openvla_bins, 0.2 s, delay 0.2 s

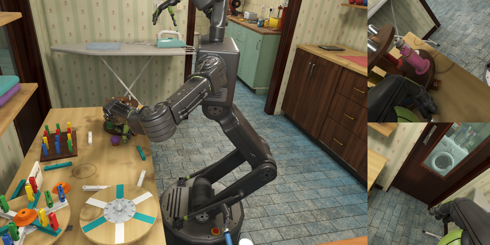R -106 -556 1463, -5 87 48, -100 -7 2, 96, tips 15 -12 123, 21 106 124, 4 106 125, -13 107 122, -28 104 102. L -256 71 1161, -5 87 49, 0 49 -87, 17, tips 15 -30 124, 24 -62 125, 6 -62 125, -10 -40 66, -21 -39 60. Base. Camera 1437, 5 -87 -49

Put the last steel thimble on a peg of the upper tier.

128 128 128 128 128 128 255 128 128 128 128 128 128 128 128 128 128 128 128 128 128 128 128 125 127 128 128 128 36 128 128 128 128 127 128 128 128 128 128 128 128 128 128 128 128 128 128
